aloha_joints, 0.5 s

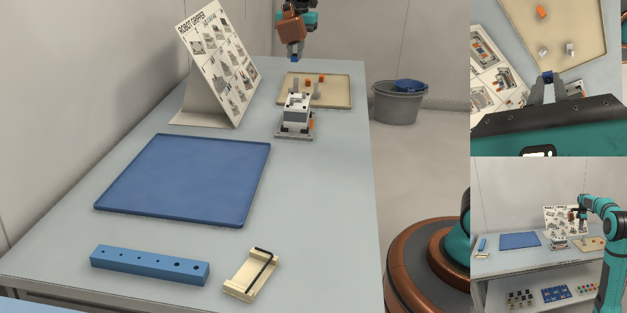R joints 1 0 94 -1 86 -92, 657 -11 141, 0 -1 -100, -100 -2 0, 19. Camera 254 1189 495, 39 -78 -48, -90 -44 -2
[0.014, -0.004, 1.635, -0.011, 1.503, -1.605, 0.17]

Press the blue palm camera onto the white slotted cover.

[-0.261, -0.080, 1.717, -0.004, 1.499, -1.503, 0.00]
